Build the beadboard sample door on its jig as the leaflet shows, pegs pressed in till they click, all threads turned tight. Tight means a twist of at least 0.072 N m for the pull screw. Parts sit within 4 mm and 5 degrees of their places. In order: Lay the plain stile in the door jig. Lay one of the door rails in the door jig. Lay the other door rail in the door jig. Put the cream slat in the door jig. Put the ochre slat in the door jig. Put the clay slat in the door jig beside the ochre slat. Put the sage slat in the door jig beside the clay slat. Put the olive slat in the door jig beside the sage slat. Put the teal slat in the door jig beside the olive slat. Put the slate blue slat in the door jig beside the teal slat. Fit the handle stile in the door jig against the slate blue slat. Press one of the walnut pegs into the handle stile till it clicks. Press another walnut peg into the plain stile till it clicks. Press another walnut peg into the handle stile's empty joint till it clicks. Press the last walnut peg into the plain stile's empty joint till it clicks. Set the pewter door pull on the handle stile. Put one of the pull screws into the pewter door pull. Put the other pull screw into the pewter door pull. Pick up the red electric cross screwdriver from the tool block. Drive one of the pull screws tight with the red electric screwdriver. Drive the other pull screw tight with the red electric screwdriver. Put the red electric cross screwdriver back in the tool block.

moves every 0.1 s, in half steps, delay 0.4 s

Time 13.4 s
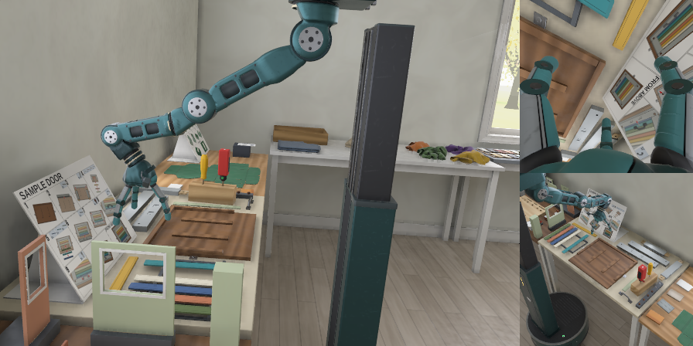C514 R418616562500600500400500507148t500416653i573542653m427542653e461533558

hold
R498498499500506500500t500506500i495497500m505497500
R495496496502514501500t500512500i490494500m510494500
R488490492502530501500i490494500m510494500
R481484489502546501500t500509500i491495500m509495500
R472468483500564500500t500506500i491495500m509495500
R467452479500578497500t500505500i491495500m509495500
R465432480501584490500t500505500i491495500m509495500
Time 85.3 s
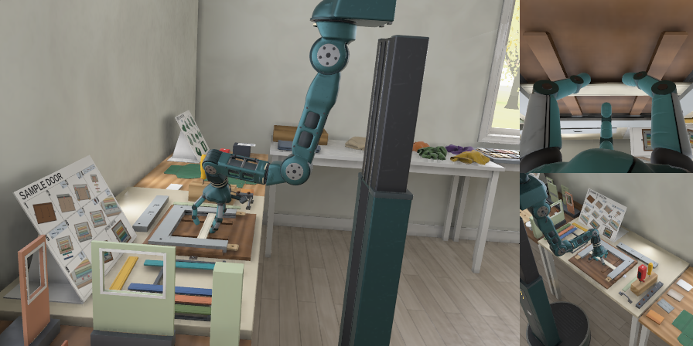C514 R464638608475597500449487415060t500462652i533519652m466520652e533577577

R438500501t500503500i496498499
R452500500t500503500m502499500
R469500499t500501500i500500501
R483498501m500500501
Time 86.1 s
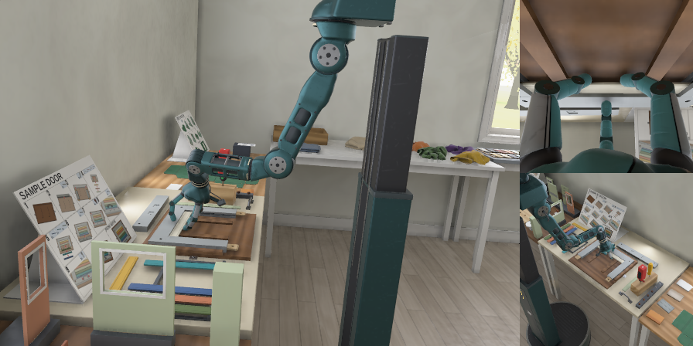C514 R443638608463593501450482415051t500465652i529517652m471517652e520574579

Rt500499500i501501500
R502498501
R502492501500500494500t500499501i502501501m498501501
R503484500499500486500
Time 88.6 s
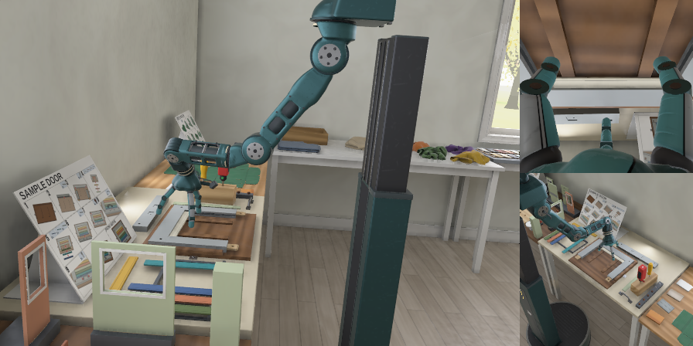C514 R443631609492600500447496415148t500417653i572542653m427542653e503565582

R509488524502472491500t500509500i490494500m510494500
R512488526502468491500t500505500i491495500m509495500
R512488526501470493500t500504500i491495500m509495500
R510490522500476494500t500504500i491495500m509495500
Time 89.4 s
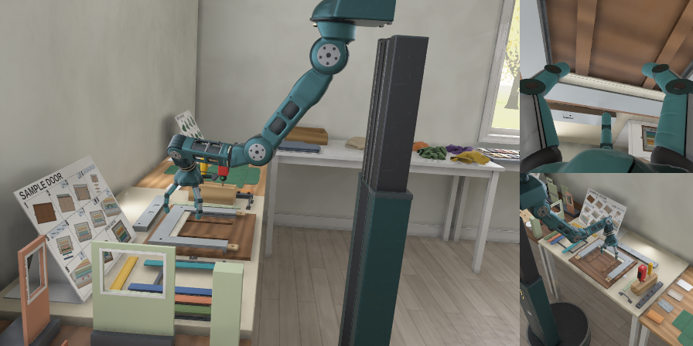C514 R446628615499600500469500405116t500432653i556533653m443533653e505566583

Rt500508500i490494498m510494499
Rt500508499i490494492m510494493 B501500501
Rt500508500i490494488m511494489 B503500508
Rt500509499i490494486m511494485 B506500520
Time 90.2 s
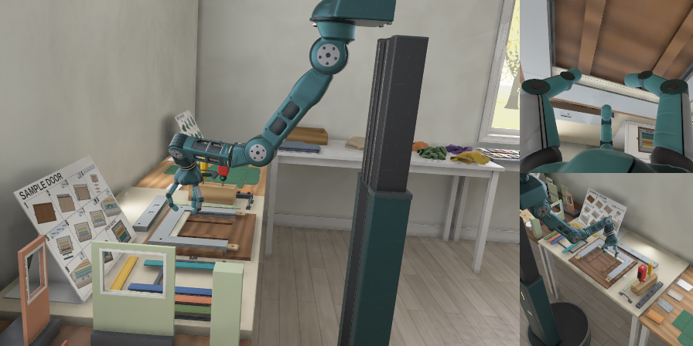C514 R445628614500600500475500403066t500451653i532519644m468519645e505566583

R500500497t500498502i500500499m500500499 B523501570
Rt500499500 B525502577
Rt500501496i501500500m499500500 B526502580
Rt500507496i492495496m508495496 B527502580
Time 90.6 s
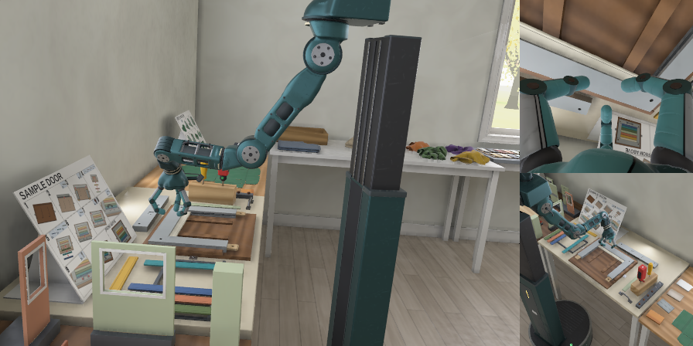C514 R434628596500600500489500401049t500466641i528516637m472516637e499566575

Rt500501499i500500501m501500500 B526502577
Rt500499499i501501501m499501501 B525502575
Rt500499498 B523502570
B521501562
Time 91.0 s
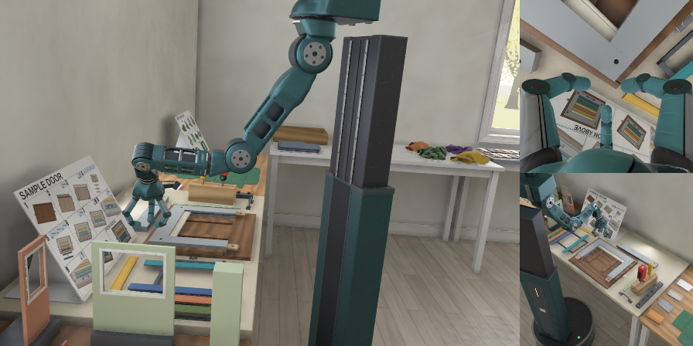C514 R422628564500600500511500401047t500467639i527516636m473516636e490566559

B518501553
B514501543
B509501531
R500498503 B505501518
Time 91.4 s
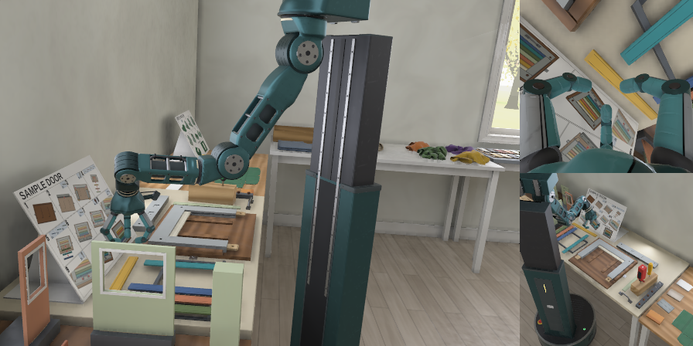C514 R417628532500600500532500405045t500468637i526515636m474515637e484566541

hold
R500498506
hold
hold
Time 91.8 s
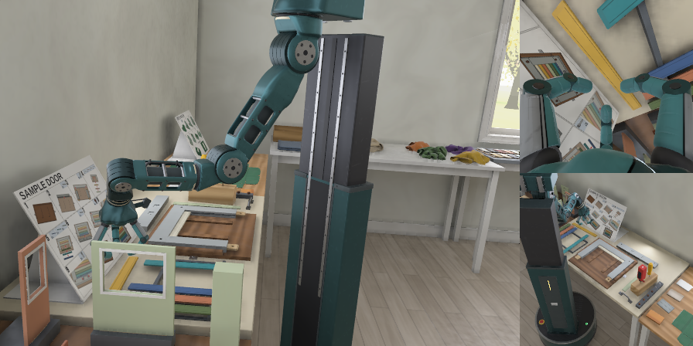C514 R417628515500600500543500409045t500469637i527515636m473515637e483566530

hold
R500510497500496500500
R500520497500494500500
R500528497500490500500
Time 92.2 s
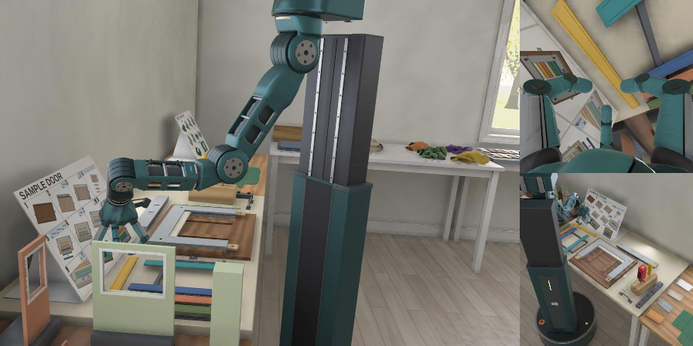C514 R417628515500600500543500410045t500469637i527515636m473515637e483566530

R498532499500488500500
R497532500500488500500
R497528500500492500500
R497516500
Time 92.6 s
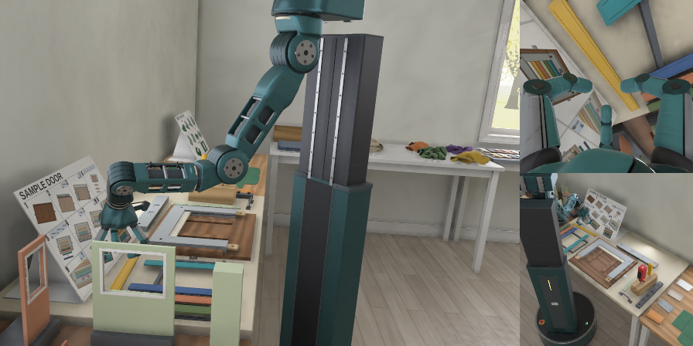C514 R417630515500600500546500411045t500469637i527515636m473515637e483566530

hold
hold
hold
R500504500
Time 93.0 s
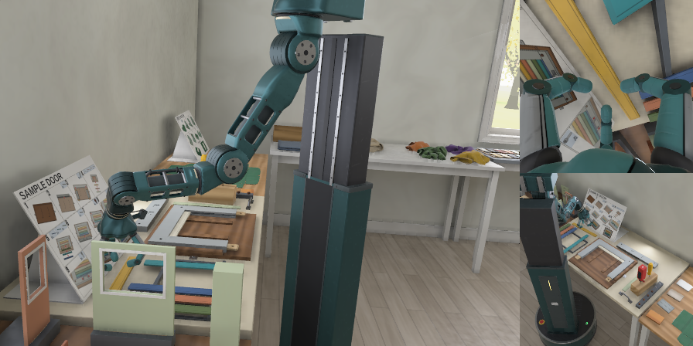C514 R416637515501600500552500415045t500469637i527515636m473515637e483566530

R500510500
R499516502
R499522502
R500526500502498501500
R500528500
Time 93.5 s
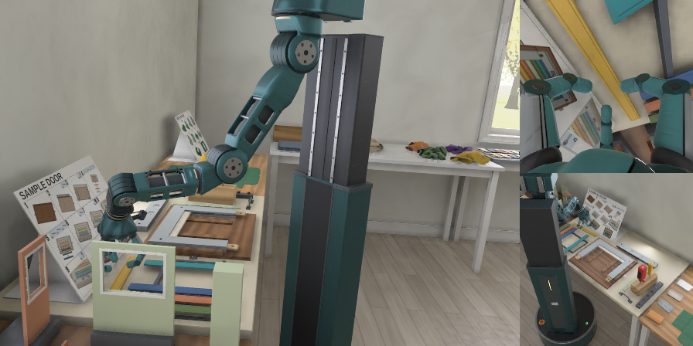C514 R416637515500600500552500415045t500469637i527515636m473515637e483566529

R500526500
R500522500
R500516500
R498510499
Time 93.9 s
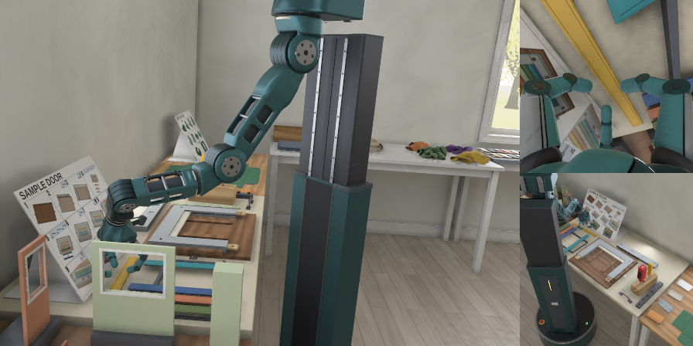C514 R416641515500600500552500415045t500469637i527515636m473515637e482565529

hold
R500500500
hold
Rt500503500i496497500m505497500
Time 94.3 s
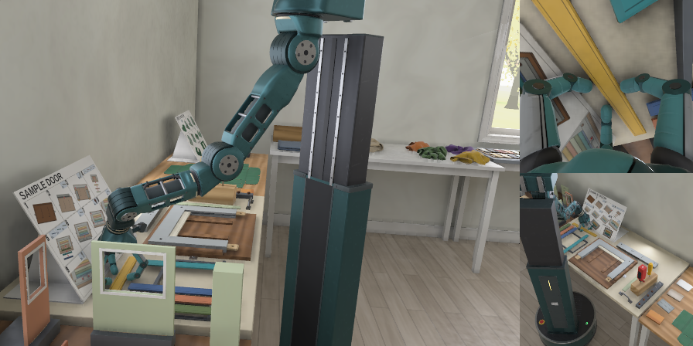C514 R416646515500600501553501415045t500469637i527515636m473515637e480564528

hold
hold
Ri499500499m501500499
Rt500502499i497498498m502499498
hold
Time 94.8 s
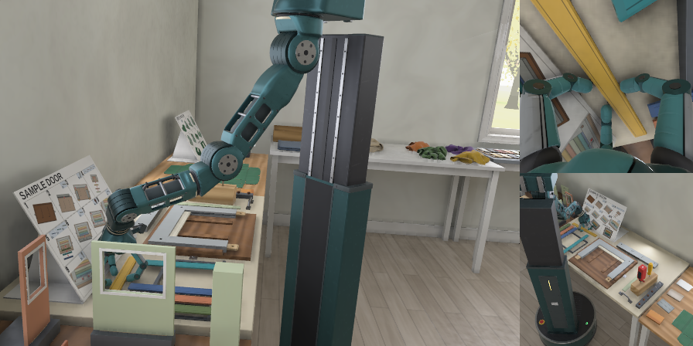C514 R416646515500600501553501415044t500469637i526515637m474515637e480564528

Rt500502499m503498499
hold
hold
Rm502499499
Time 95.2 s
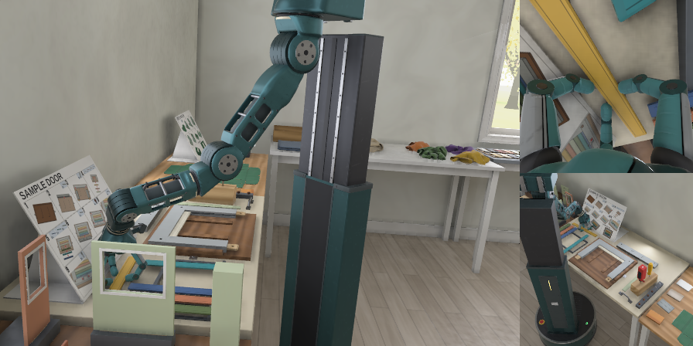C514 R416646515500600501553501415039t500472636i524514636m477514637e480564528

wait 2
R500498500
R500492500
R500484500
R502474501500504500500
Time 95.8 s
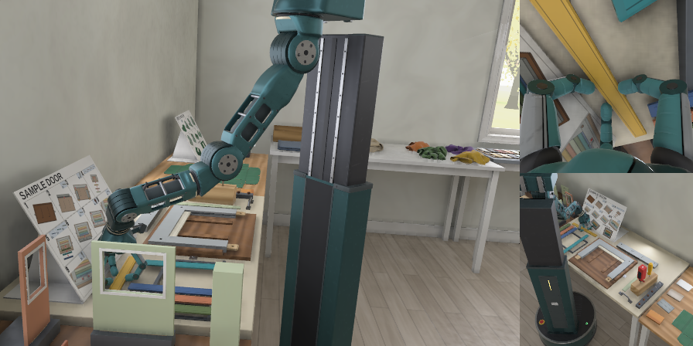C514 R416646515500600501553501415037t500473636i524514636m477513636e480564528

R505462504499512502500
R508456507497522503500
R512456511495536506500
R514456515493548508500
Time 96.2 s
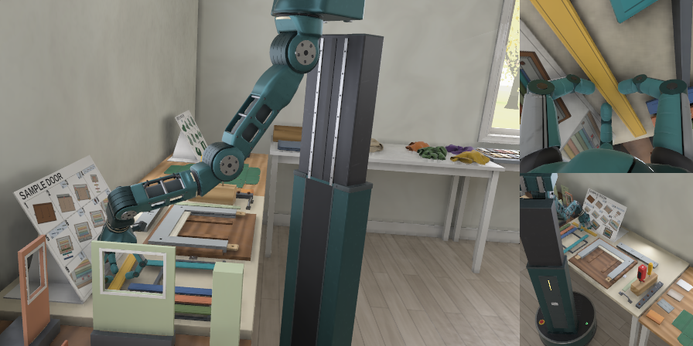C514 R416644515500600501552501415037t500473636i524514636m477513636e480564528

R517460517491558511500
R517464517487562512500
R517470517483562517500
R514474518480562517500
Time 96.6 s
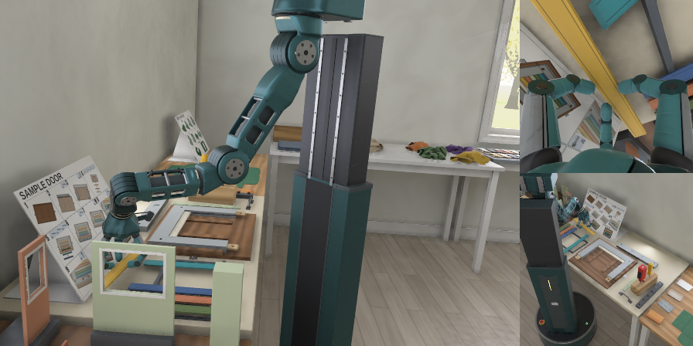C514 R418635517496600498535500406037t500473636i524514636m477513636e484567530

R512480516477560517500m502499499
R511486515474560517500
R509492514473558516500
R509498514471558515500
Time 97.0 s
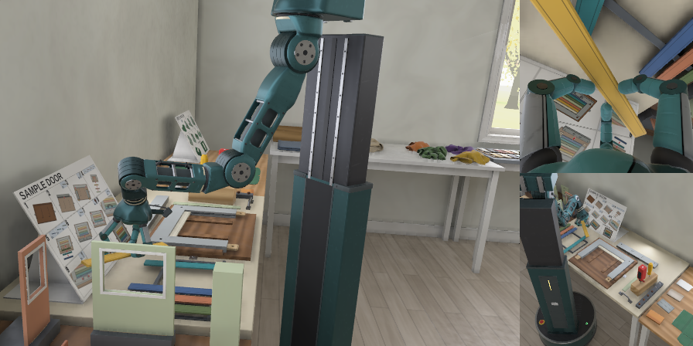C514 R421628520483598492492491401037t500473636i524514636m477513636e488570534

R509504514471558512500
R511508512469560508500
R511510512470560503500
R512514513472560499500
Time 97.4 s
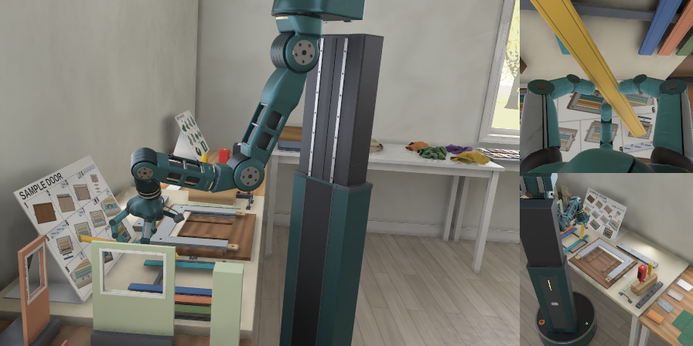C514 R423625523466593485454470416037t500473636i524514636m478513636e495573539

R514516512473558495500
R514516512474558490500
R511514515474560488500
R510514516476560485500
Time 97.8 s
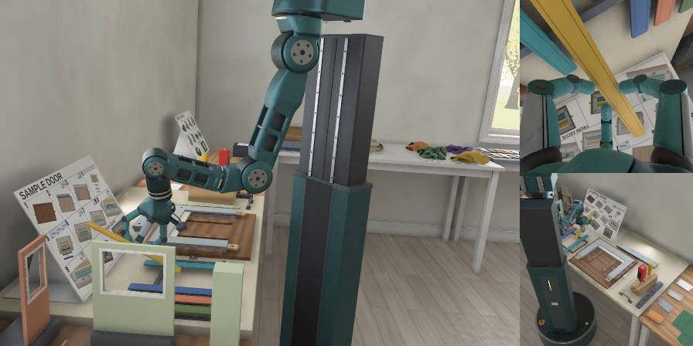C514 R425627525455587483427453451037t500473636i524514636m478513636e501576544

R510514516477560480500m502500499
R507514517480558477500m502500499
R504510520483560477500m502500499
R503508521483560477500m502500499
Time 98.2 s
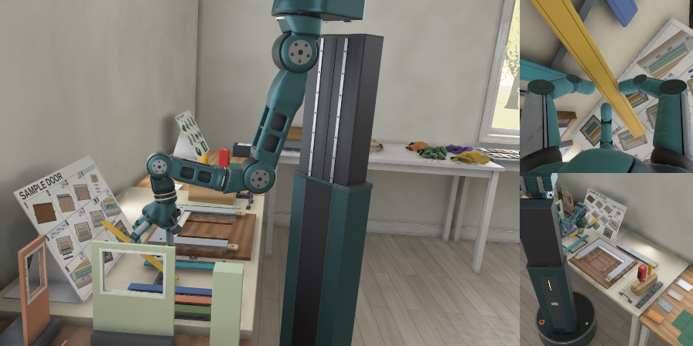C514 R427630528454588487412453495037t500473636i524514636m478513636e503576546

R504506522484560476500m502500499
R505502525487562475500i496498498m502500499
R505498528490562475500m502500499
R505496528491562476500i497498498m502500499
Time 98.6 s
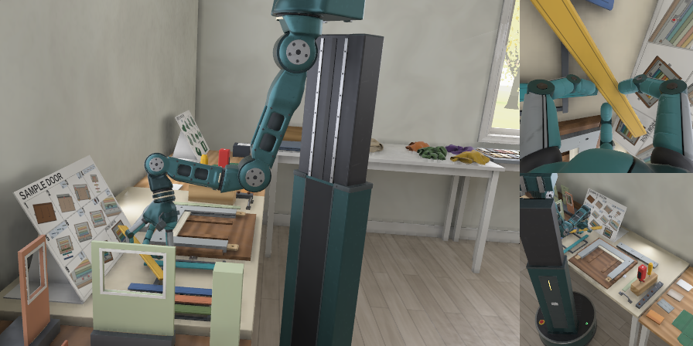C514 R429633532463593492413469539037t500473636i524514636m478513636e501576548

R505496531493562478500m502500499
R505494531494564479500m502500499
R505494531496564480500m502500499
R505492531496564483500m502500499
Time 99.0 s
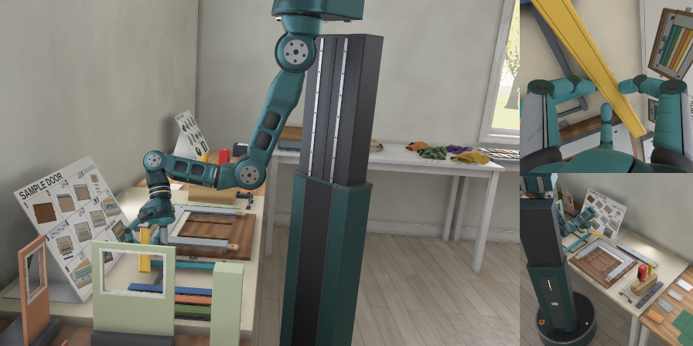C514 R430633537478597496436488575037t500473636i524514636m478513636e498575550

R506492529498558485500m502500499
R505494525499550489500m502500499
R503496518502534491500m502500499
R501498511501522496500m502500499
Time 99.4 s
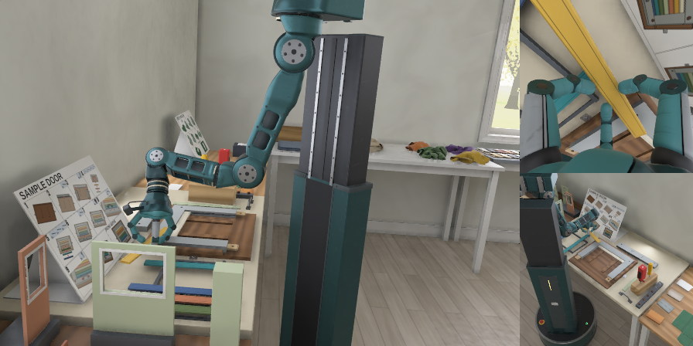C514 R432632544491600499475499597037t500473636i524514636m478513636e498575553

R500498506500510497500m502500499
Rm502500499
R500498500500500500500m502500499
Rm502500499
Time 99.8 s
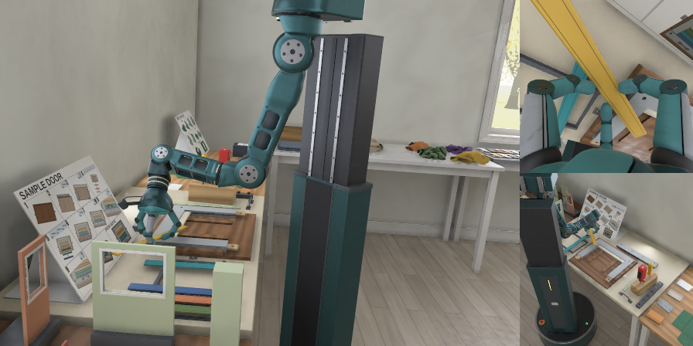C514 R433631548499600500506500600037t500473636i524514636m478513636e499576554

R501500498m502500499 B500500500
Rm502500499 B494500508
Rm502500499 B484500522
R502498501m502500499 B472499544
R506496502m502500499 B462497566
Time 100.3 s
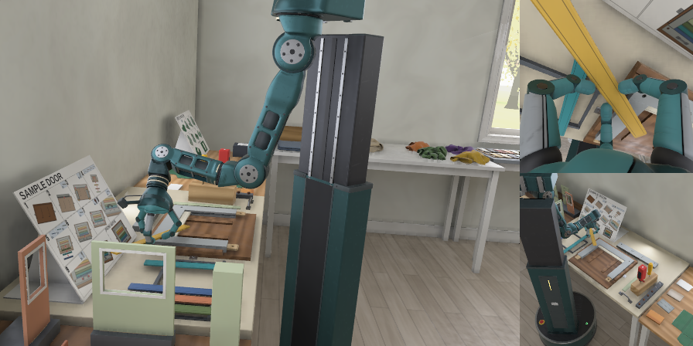C514 R433631549500600500510500600037t500473636i524514636m478513636e499576554

R507496501m502500499 B455496579
Rm502500499 B449495584
Rm502500499 B448494585
Rm502500499 B449494582
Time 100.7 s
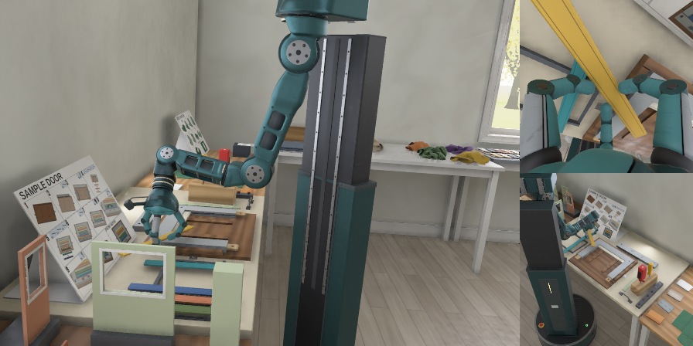C514 R439631548500600500504500600037t500473636i524514636m478513636e504576557

Rm502500499 B454494572
Rm502500499 B461495558
Rm502500499 B470496543
R497502497m502500499 B482497524
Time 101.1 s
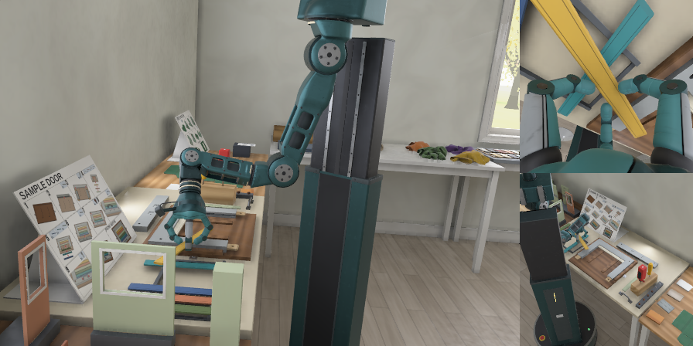C514 R461631541500600500483500598037t500473636i524514636m478513636e521576563

Rm502500499 B491497507
R494502498m502500499 B488497495
Rm502500499 B474498489
Rm502500499 B459498483
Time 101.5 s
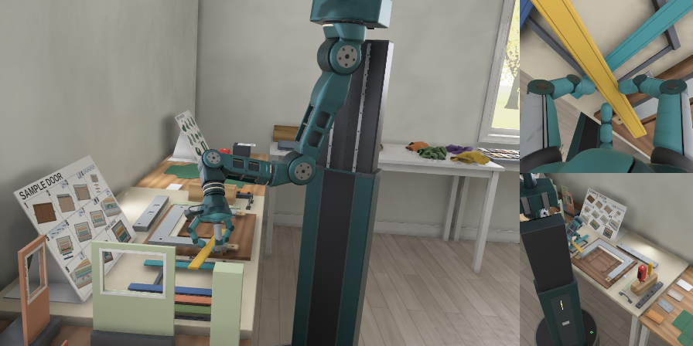C514 R476631539500600500467500595037t500473636i524514636m478513636e534576571

Rm502500499 B447499477
R507494514m502500499 B441499475
Rm502500499 B440500474
Rm502500499 B444500475
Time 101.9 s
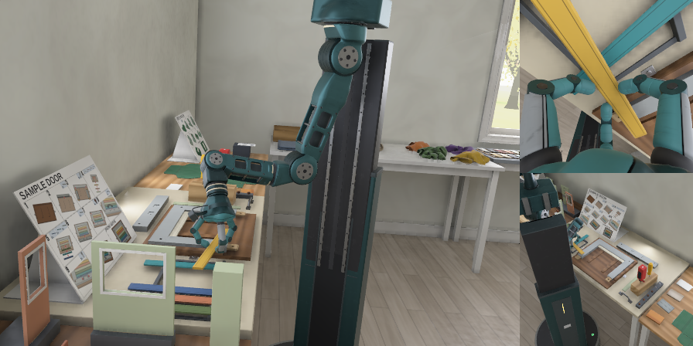C514 R478632545500600501468499595037t500473636i524514636m478513636e536576577

Rm502500499 B453500478
Rm502500499 B466500482
Rm502500499 B482500486
Rm502500499
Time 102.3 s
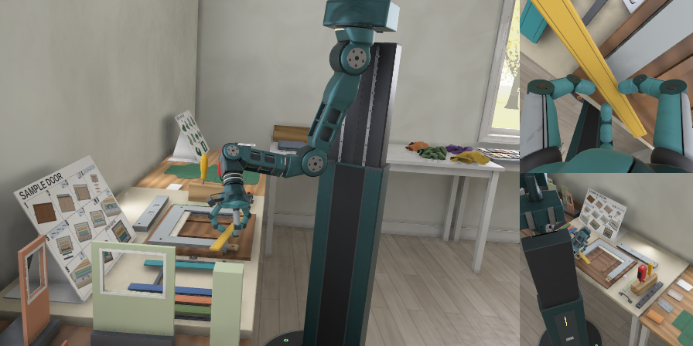C514 R488631573500600499472501596037t500473636i524514636m478513636e546576599

Rm502500499
Rm502500499
R500500497m502500500
Rm502500500
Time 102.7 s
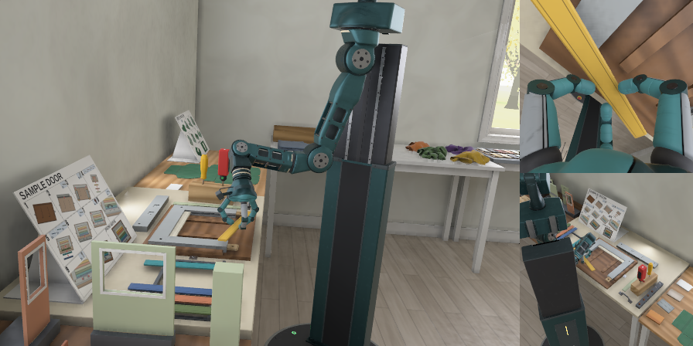C514 R492630587500600499476501597037t500473636i524514636m478513636e553576613

Rm502500499
Rm502500499
Rm502500499
Rm502500499
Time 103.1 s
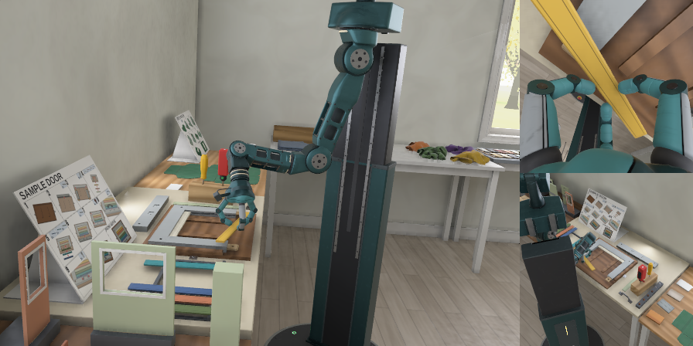C514 R491631586500600500476500597037t500473636i524514636m478513636e552576613

Rm502500499
R502500504m502500499
R501502514500496500500m502500499
R502506528500490500500m502500499
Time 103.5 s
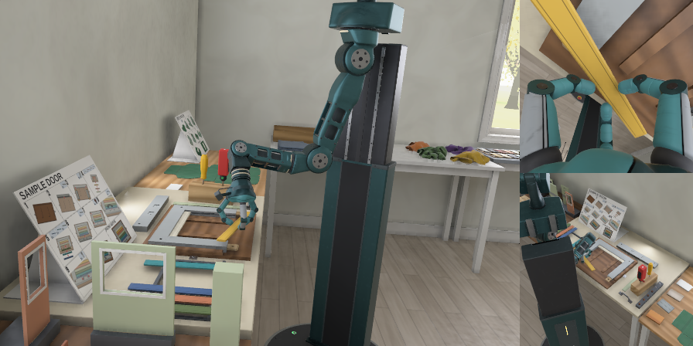C514 R492631586500600500476500597037t500473636i524514636m478513636e553576613

R500514548500482503500m502500499
R504522565501478508500m502500499
R506526572502476513500m502500499
R507524568502476515500m502500499
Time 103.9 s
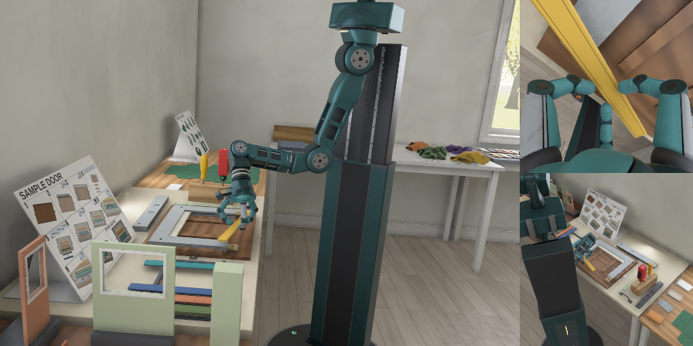C514 R492631588500600500474500597037t500473636i524514636m478513636e553576614

R506520551502482513500m502500499
R505514531502490510500m502500499
R502508513502496507500m502500499
Rm502500499
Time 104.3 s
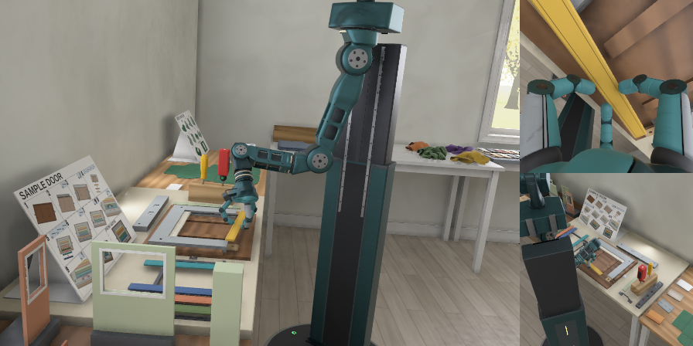C514 R492636601493600500460498591037t500473636i524514636m478513636e555576617

Rm502500499
Rm502500499
R500500500m502500499
R500502500500500497500m502500499
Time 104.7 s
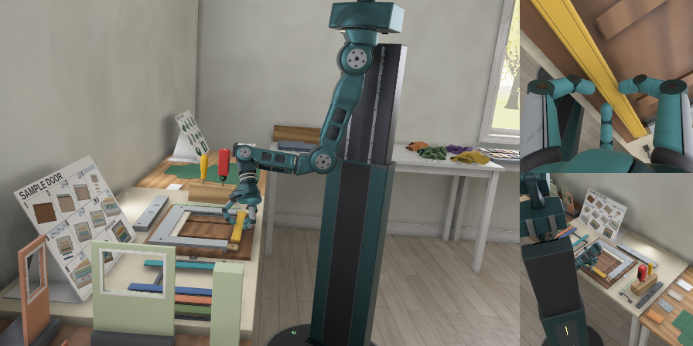C514 R493638607487599500454494588037t500473636i524514636m478513636e558577618

R499504502500498494500m502500499
R499506502498498493500m502500499
R496510502498500493500m502500499
R497514500m502500499
R494514500m502500499
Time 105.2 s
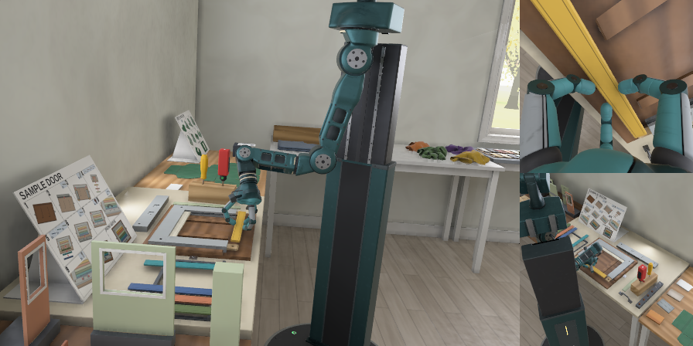C514 R493639607488599500453494588037t500473636i524514636m478513636e558577618

R494508500m502500499
R492504501m502500499
R492502501m502500499
R490502499m502500500
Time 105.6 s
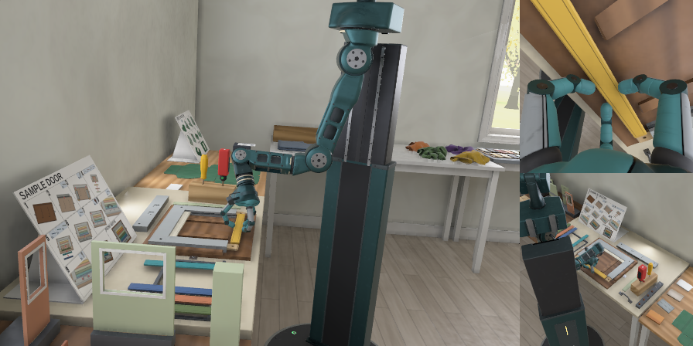C514 R493641607492600499453497588037t500473636i524514636m478513636e555576618

R487500499m502500500
R484500500m502500499
R477500501m502500499
R473500500m502500499
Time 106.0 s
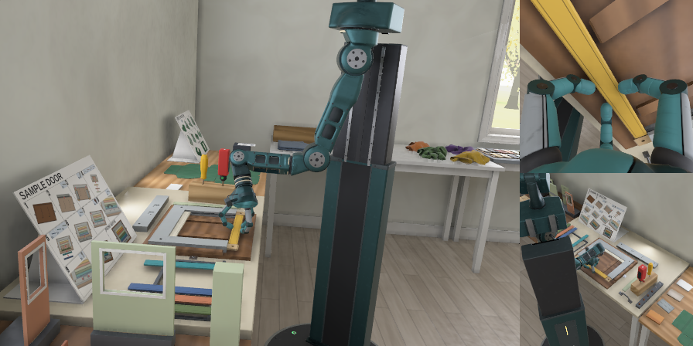C514 R491642607492600499453497588037t500473636i524514636m478513636e553576619

R467500501m502500499
R467500501m501500500
R465500501i499500500
R465500501t500499500i501500500m499500500
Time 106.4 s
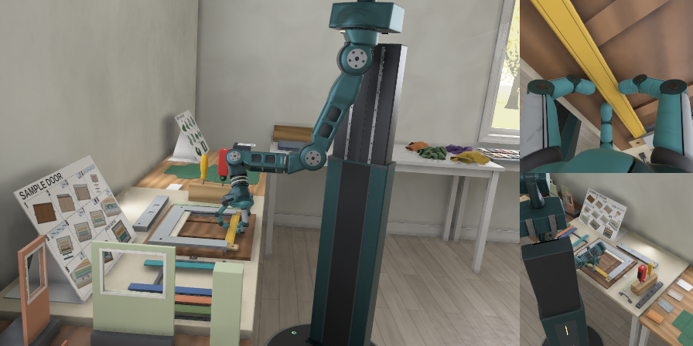C514 R487642607491600499453497588037t500473636i524514636m478513636e550575619

R466500499t500498500i501501500m498501500
R465500501t500497500i502501500
R462500501501500508500t500497500i503502500m497502500
R456498501501500517500i501501500
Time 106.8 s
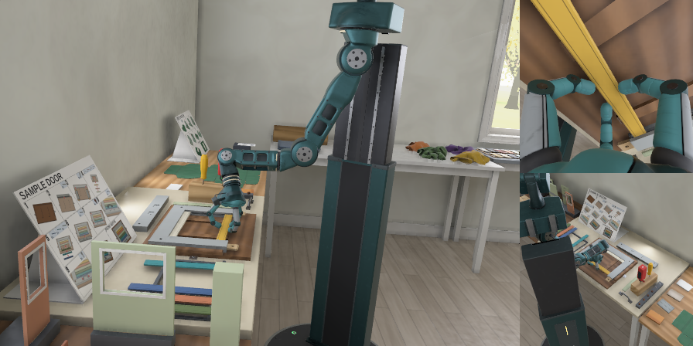C514 R480642607492600499453497588037t500473636i524514636m478513636e542572619

R455496500502500525500m497501500
R449494501501500530500t500499500
R449496501501500530500
R446498501502500528500
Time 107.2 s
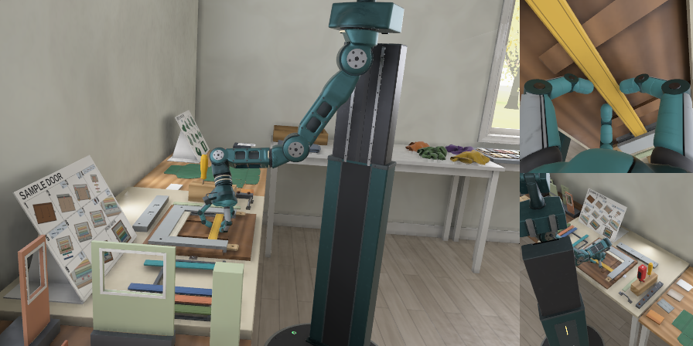C514 R472642608488599499453495588043t500470636i526515636m475514636e535569620

R442500500501502520500i501500500
R442500500
R452498500500500503500
R469500502
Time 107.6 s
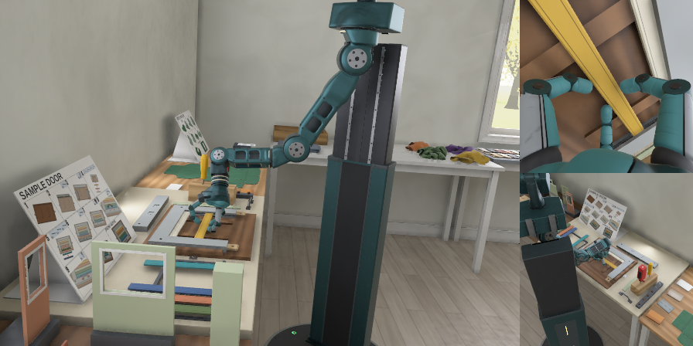C514 R461641608469595500455485588045t500469636i526515636m473515636e535569619

R483500501
R492498501
R496498499
hold
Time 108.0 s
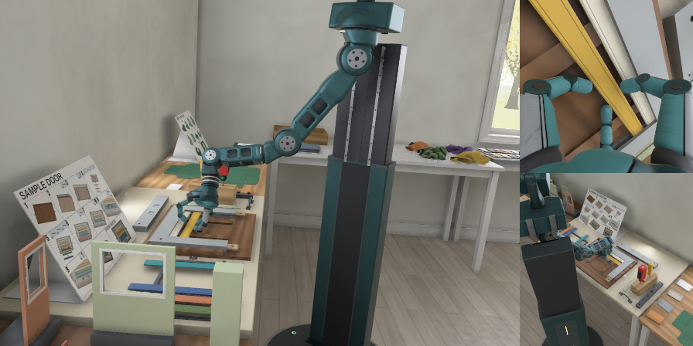C514 R450641608463593501457481588045t500469636i527516636m473515636e528564620

hold
R500498500
R503492500500500494500
R504482501501500487500
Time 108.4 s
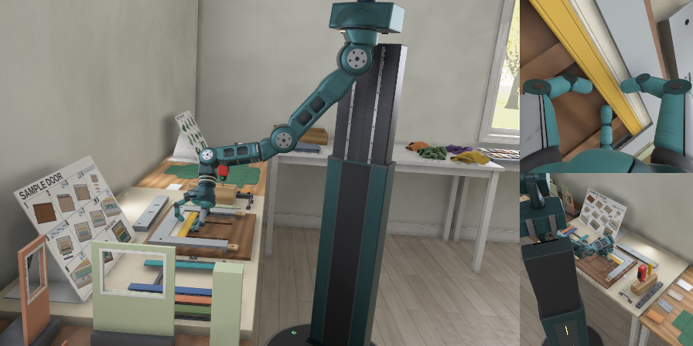C514 R448641608463593501457481588046t500469636i527516636m473516636e524562620

R503464500500500473500t500500501
R503452500499500462500
R500452500499500465500
R500464500498500472500
